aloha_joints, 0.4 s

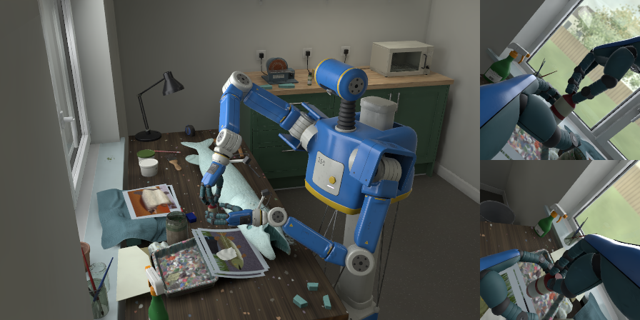R joints 120 56 -112 106 85 -42 61, 599 -56 282, 0 0 -100, 95 33 0, 8, tips 15 32 124, 22 52 125, 4 58 126. L joints 19 15 -35 114 -15 -34 123, 583 -67 237, 42 -91 -2, -91 -42 -3, 68, tips 15 -5 124, 21 -88 125, 4 -88 125. Torso joints 570. Base. Camera 1214 1187 1072, -46 -79 -41, -86 50 0
[0.324, 0.261, -0.607, 1.982, -0.253, -0.587, 2.148, 0.71, 0.015, -0.005, 0.124, 0.021, -0.088, 0.125, 0.004, -0.088, 0.125, 2.094, 0.969, -1.955, 1.850, 1.488, -0.741, 1.071, 0.08, 0.015, 0.032, 0.124, 0.022, 0.052, 0.125, 0.004, 0.058, 0.126, 0.570, 0.000, 0.000, 0.000]

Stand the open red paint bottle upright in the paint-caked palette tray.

[0.245, 0.462, -0.550, 2.185, -0.136, -0.615, 2.167, 0.71, 0.015, -0.005, 0.124, 0.021, -0.088, 0.125, 0.004, -0.088, 0.125, 1.941, 0.851, -1.936, 1.532, 1.599, -0.678, 0.822, 0.00, 0.016, 0.043, 0.121, 0.021, 0.048, 0.123, 0.005, 0.049, 0.122, 0.570, 0.000, 0.000, 0.000]
